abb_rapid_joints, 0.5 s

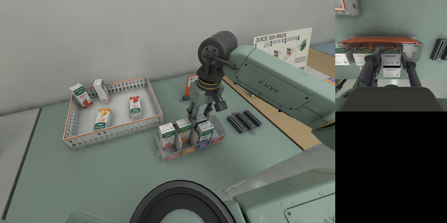R joints 68 103 -66 127 -65 101 -152, 567 -10 943, 0 0 -100, 59 -81 0, 47. Torso joints 595. Base. Head 15 48. Camera 232 20 1323, 65 17 -74, 26 -97 0
MoveAbsJ [68.4,102.5,-65.6,127.3,-65.0,100.6,-151.9], vmax, fine, tool0;
g_MoveTo 46.6;
Set_torso [595.3];
Set_base [0.0,0.0,0.0];
Set_head [14.9,47.9];

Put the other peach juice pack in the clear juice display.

MoveAbsJ [68.2,103.4,-64.0,126.1,-63.5,101.7,-152.1], vmax, fine, tool0;
g_MoveTo 61.6;
Set_base [-0.1,-0.2,0.0];
Set_head [14.9,47.8];
